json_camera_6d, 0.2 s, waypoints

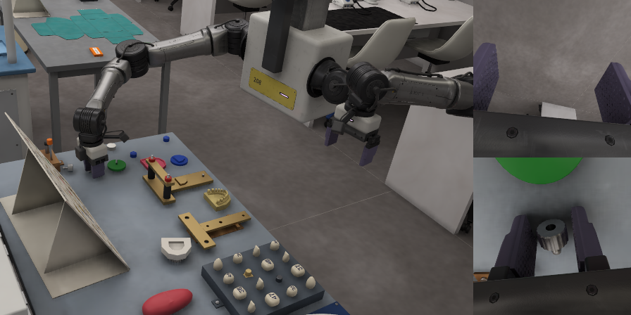R -437 37 1631, -7 82 57, 64 47 -61, 36. L 265 -20 1258, -13 85 52, -67 -46 58, 94. Base. Camera 948, 13 -85 -52
{"right": {"position": [-0.437, 0.037, 1.631], "rotation": [0.764, -0.325, 0.558, 0.642, 0.470, -0.606], "gripper": 0.036}, "left": {"position": [0.265, -0.020, 1.258], "rotation": [-0.731, 0.274, -0.625, -0.671, -0.459, 0.583], "gripper": 0.094}, "base": [0.000, 0.000, 0.000]}

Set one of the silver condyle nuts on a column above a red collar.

{"right": {"position": [-0.434, 0.026, 1.625], "rotation": [0.757, -0.333, 0.562, 0.651, 0.461, -0.603], "gripper": 0.001}, "left": {"position": [0.265, -0.020, 1.258], "rotation": [-0.731, 0.274, -0.625, -0.671, -0.459, 0.583], "gripper": 0.094}, "base": [0.000, 0.000, 0.001]}
